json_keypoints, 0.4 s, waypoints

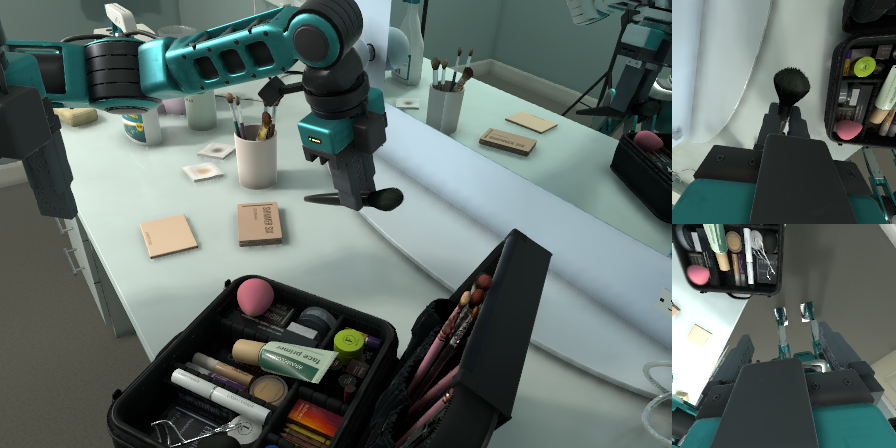R 407 45 295, 0 0 -100, 0 -100 0, 94. L 615 351 186, 18 16 -97, -45 -87 -23, 18. Camera 691 -222 537, -14 81 -57, 98 20 3
{"right": {"points": [407.3, 44.9, 415.2, 407.2, 101.8, 295.2, 407.2, -12.2, 295.2]}, "left": {"points": [593.3, 331.6, 302.1, 606.9, 334.4, 181.4, 623.7, 366.9, 189.9]}}

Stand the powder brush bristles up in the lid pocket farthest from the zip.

{"left": {"points": [587.0, 271.5, 338.8, 644.9, 271.0, 233.2, 648.9, 290.6, 237.3]}}
